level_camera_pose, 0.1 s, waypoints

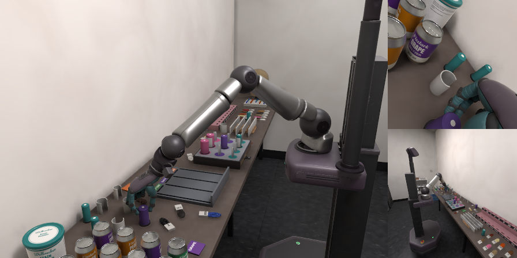R -186 587 896, 0 100 1, -98 0 -17, 26, tips 15 25 124, 24 66 125, 7 66 125, -10 41 62, -21 40 56. Base. Camera 642, -1 33 94, 100 3 0
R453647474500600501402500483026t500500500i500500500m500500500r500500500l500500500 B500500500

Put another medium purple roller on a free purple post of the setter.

R456634477500600500402500483011t501509498i499494499m500496499r500500497l500500497
